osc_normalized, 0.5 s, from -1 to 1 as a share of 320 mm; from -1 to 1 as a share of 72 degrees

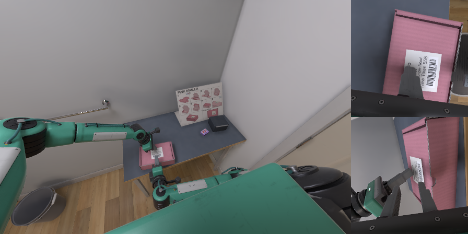R 442 -21 893, 94 -9 -34, -34 3 -94, 33. L 540 -27 863, -5 -34 -94, -99 13 1, 0. Base. Camera 132 -26 1556, 66 -23 -72, -33 -94 0

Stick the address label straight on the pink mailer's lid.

[-0.142, -0.217, 0.105, 0.000, -0.001, -0.020, 0.20, -0.095, 0.009, -0.040, 0.000, 0.000, 0.000, 1.00, 0.000, 0.000, 0.000]
